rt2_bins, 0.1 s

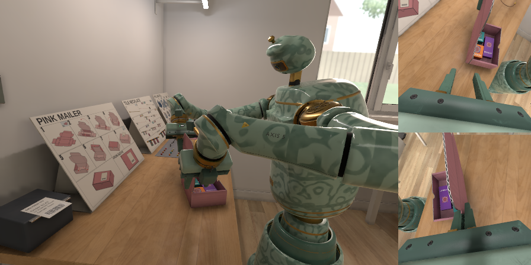R 511 117 113, -23 53 -81, 92 39 0, 3. L 437 330 122, 22 -54 -81, -93 -38 0, 41. Base. Camera 390 821 377, 9 -97 -24, -99 -11 5

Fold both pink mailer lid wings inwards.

0 128 128 128 128 128 128 255 138 121 128 128 128 128 161 128 128 128
